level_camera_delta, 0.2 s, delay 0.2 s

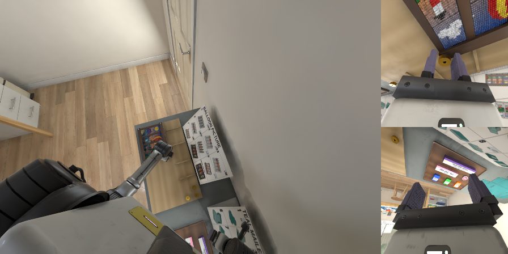R 127 719 -244, -17 98 -13, 79 6 -61, 94. L -152 918 161, 0 100 -1, 36 1 93, 33. Base. Camera 1797, 0 93 36, 100 0 0

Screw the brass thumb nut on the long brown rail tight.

R500500500 L502500500501459500500 B500500500
